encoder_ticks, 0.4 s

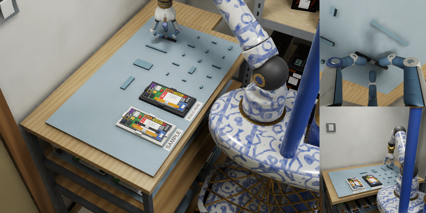R joints 27 46 -5 76 5 58 -26, 545 -279 38, 0 1 -100, 99 -13 0, 31, tips 0 -23 132, 20 12 133, -21 12 133. Torso joints 486. Base. Camera -28 999 1120, 29 -61 -74, -91 -40 -3
2356,2574,1992,2918,2101,2705,1756,31,0,-23,132,20,12,133,-21,12,133,486,0,0,2048

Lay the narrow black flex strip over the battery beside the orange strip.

2359,2588,1991,2908,2101,2697,1754,31,0,-24,133,20,12,133,-21,11,133,486,0,0,2048
